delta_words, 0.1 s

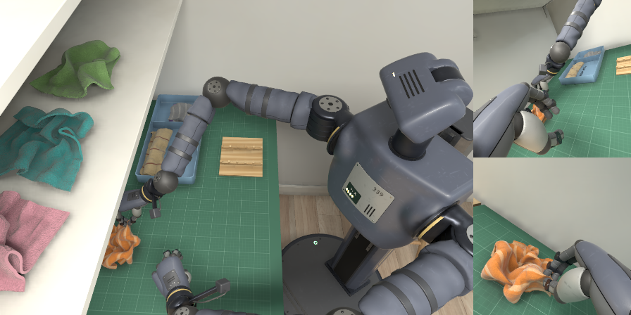R -351 980 524, -22 97 -14, -97 -22 -3, 0, tips 17 42 123, 23 56 125, 7 54 125, -10 43 56, -22 42 51. L -146 874 337, 0 89 46, 56 38 -74, 24, tips 14 -27 124, 24 -66 125, 7 -66 125, -10 -40 66, -22 -40 59. Base. Camera 1840, 0 78 63, 100 0 0

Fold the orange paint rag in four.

R right 11 up 18 away 4 tipaway 1 cw 2 tipleft 1 open 1t499508497i499495498m500496498r500500500l500500500 L right 0 open 1t500499500i500500500m500500500l500500499 B500500500
